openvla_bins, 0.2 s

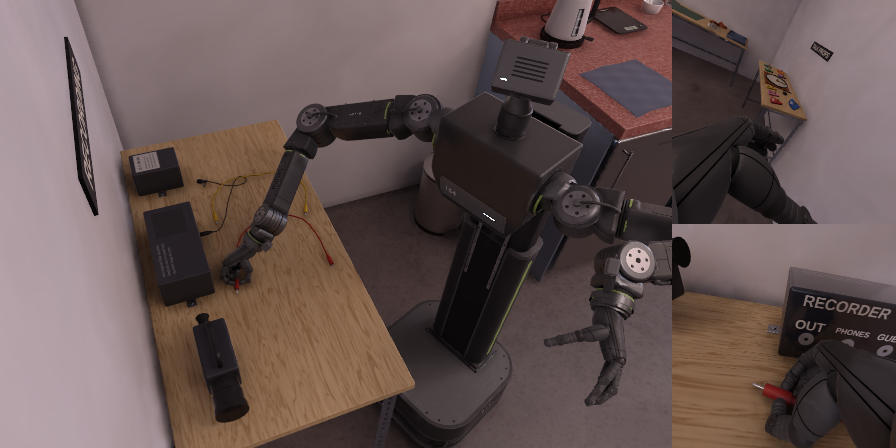R -266 165 1435, 1 96 29, -100 3 -7, 4, tips 15 27 91, 15 50 92, 6 36 62, -8 33 56, -18 33 50. L 361 224 823, -86 51 1, -45 -76 47, 81, tips 13 10 103, 18 -89 104, 3 -89 105, -11 -90 102, -24 -88 86. Base. Camera 1168, 3 -68 -73

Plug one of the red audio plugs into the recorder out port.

128 128 128 128 129 129 0 128 128 128 128 127 128 128 128 128 128 128 128 128 128 128 128 128 128 128 128 128 255 128 128 128 128 128 128 128 128 128 128 128 128 128 128 128 128 128 128
